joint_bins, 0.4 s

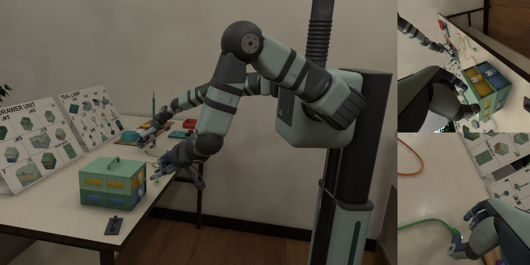R joints 84 45 41 36 4 -28 -66, 621 -494 821, 1 -1 -100, 99 15 1, 19, tips 14 18 90, 14 61 91, 6 37 62, -8 34 55. L joints 124 10 -6 114 -55 16 -134, 526 104 952, 78 -13 -61, 18 98 1, 19, tips 12 -17 105, 12 -62 105, 5 -36 62, -9 -34 56. Torso joints 756. Base. Camera 459 954 1323, -6 -96 -27, -100 5 4

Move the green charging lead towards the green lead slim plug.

175 142 106 222 132 163 101 60 128 128 128 128 128 128 128 128 128 128 128 128 128 128 128 127 128 128 128 61 128 128 128 128 128 128 128 128 128 128 128 128 128 128 128 128
